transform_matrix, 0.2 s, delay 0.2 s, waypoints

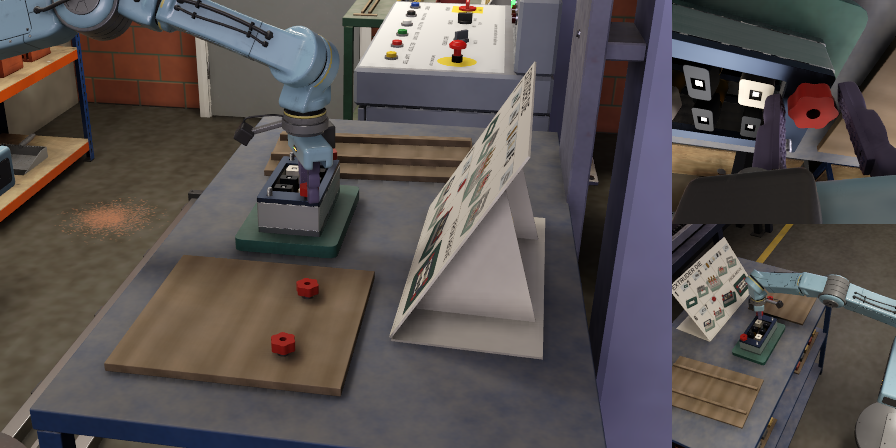R 763 57 95, 0 0 -100, 45 -89 0, 37. Base. Camera 1025 -1158 615, -16 89 -43, 98 18 0
matrix: 0.893 0.450 0.000 0.763 0.450 -0.893 0.005 0.057 0.002 -0.004 -1.000 0.095; gripper: 0.037
base: 0.000 0.000 0.000

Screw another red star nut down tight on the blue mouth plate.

matrix: 0.752 0.660 -0.001 0.760 0.660 -0.752 0.005 0.053 0.002 -0.004 -1.000 0.096
